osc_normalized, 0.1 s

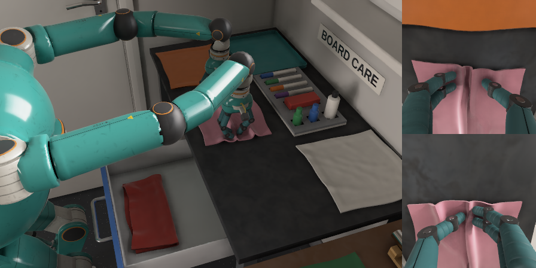R 656 -20 818, -1 0 -100, -100 3 1, 12, tips 0 -15 145, 12 14 145, -12 13 145. L 668 173 819, -1 0 -100, 100 -3 -1, 46, tips 0 32 145, 12 -31 147, -12 -31 147. Base. Camera 305 -833 1622, 21 70 -68, 96 -29 -1

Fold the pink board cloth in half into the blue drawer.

[0.000, 0.000, 0.000, 0.000, 0.000, 0.000, 0.76, 0.000, 0.000, 0.000, 0.000, 0.000, 0.000, 0.000, 0.000, 0.000, 0.013, -0.002, 0.006, 0.000, 0.000, 0.000, 0.05, 0.000, 0.019, 0.000, 0.000, -0.021, -0.001, 0.000, -0.019, 0.000, 0.000, 0.000, 0.000]
